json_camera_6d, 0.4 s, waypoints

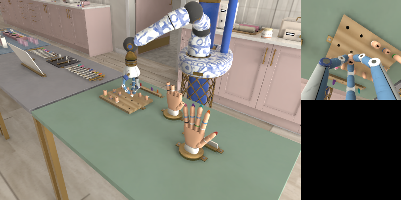R -100 -49 1202, -2 88 48, -74 -34 59, 12, tips 0 -15 146, 13 7 146, -11 6 146. Base. Camera 622, 2 -87 -49
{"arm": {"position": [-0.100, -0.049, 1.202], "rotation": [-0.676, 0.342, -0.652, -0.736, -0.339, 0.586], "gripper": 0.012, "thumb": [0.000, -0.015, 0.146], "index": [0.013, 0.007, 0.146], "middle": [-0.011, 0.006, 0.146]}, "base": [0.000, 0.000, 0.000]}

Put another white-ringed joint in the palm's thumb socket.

{"arm": {"position": [-0.062, -0.108, 1.141], "rotation": [-0.676, 0.351, -0.648, -0.734, -0.397, 0.551], "gripper": 0.000, "thumb": [0.000, 0.000, 0.138], "index": [-0.007, -0.004, 0.133], "middle": [0.008, -0.004, 0.133]}, "base": [0.000, 0.000, 0.000]}
